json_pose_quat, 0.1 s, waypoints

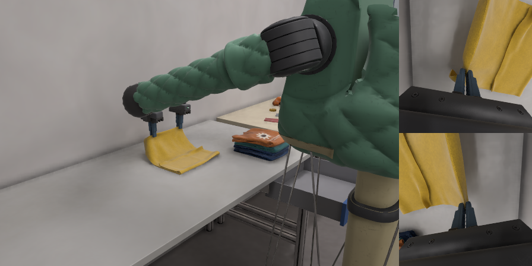R 928 -254 907, 0 5 -100, 100 1 0, 4. L 931 -73 907, 0 -6 -100, -100 -1 0, 5. Base. Camera -353 1113 1473, 61 -73 -31, -77 -64 0
{"right": {"position": [0.928, -0.254, 0.907], "rotation": [0.017, -0.705, -0.709, -0.019], "gripper": 0.004}, "left": {"position": [0.931, -0.073, 0.907], "rotation": [0.019, 0.709, -0.705, 0.020], "gripper": 0.005}, "base": [0.000, 0.000, 0.000]}

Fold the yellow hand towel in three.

{"right": {"position": [0.904, -0.255, 0.915], "rotation": [0.018, -0.706, -0.707, -0.017]}, "left": {"position": [0.908, -0.072, 0.915], "rotation": [0.022, 0.706, -0.708, 0.019]}}
